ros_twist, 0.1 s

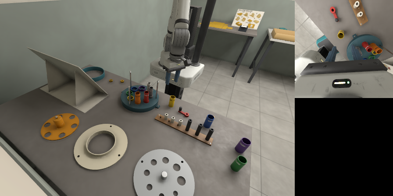R 377 187 171, 0 -1 -100, 92 -40 1, 47. Base. Camera 989 458 578, -64 -44 -63, -60 80 5

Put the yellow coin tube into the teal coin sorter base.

twist: {linear: {x: 0.001, y: 0.051, z: -0.171}, angular: {x: 0.00, y: -0.01, z: -0.12}}
gripper: {position: 0.047}
cmd_vel: {linear: {x: 0.000, y: 0.000}, angular: {z: 0.00}}
